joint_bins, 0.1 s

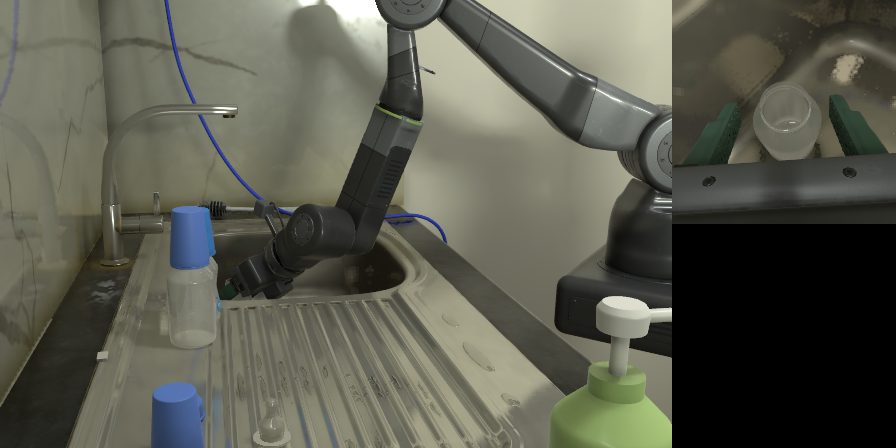R joints -31 67 92 -136 35 163, 645 298 792, 79 0 -62, -1 -100 -2, 74. Torso joints 474. Camera -139 1115 1187, 56 -79 -23, -82 -58 0

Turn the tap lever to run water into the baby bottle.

126 119 131 136 124 120 171 128
